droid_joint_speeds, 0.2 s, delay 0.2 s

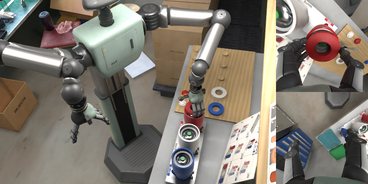R joints -2 135 22 124 -73 46 51, 383 -351 1368, -1 0 -100, 0 100 0, 126, tips 0 -75 145, 23 74 147, 0 74 147, -23 74 147. L joints 88 47 -108 119 -73 -10 136, 423 216 1025, -1 -1 -100, -91 42 0, 92, tips 0 57 145, 23 -46 147, 0 -52 147, -23 -47 146. Torso joints 924. Base. Camera 1053 -482 2300, -56 32 -76, 62 78 -12

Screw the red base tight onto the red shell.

[0.00, 0.00, 0.00, 0.00, 0.00, 0.00, 0.00, 0.00, 0.000, 0.000, 0.000, 0.000, 0.000, 0.000, 0.000, 0.000, 0.000, 0.000, 0.000, 0.000, -0.02, -0.01, -0.01, 0.00, 0.02, -0.02, 0.00, 0.39, 0.000, 0.000, 0.000, 0.000, 0.000, 0.000, 0.000, 0.000, 0.000, 0.000, 0.000, 0.000, 0.000, 0.000, 0.000, 0.00]
